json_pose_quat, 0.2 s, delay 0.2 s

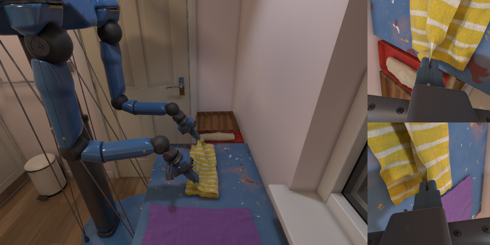R 484 -177 890, 60 -2 -80, 80 -3 60, 2. L 494 147 889, 60 -2 -80, -80 3 -60, 2. Base. Camera 497 -779 1504, -7 87 -48, 100 6 -5
{"right": {"position": [0.484, -0.177, 0.890], "rotation": [0.227, 0.682, 0.659, 0.221], "gripper": 0.002}, "left": {"position": [0.494, 0.147, 0.889], "rotation": [0.220, -0.660, 0.682, -0.227], "gripper": 0.002}, "base": [0.000, 0.000, 0.000]}

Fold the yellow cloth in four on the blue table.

{"right": {"position": [0.462, -0.177, 0.869], "rotation": [0.235, 0.679, 0.657, 0.229], "gripper": 0.003}, "left": {"position": [0.475, 0.147, 0.869], "rotation": [0.227, -0.657, 0.680, -0.234], "gripper": 0.003}}
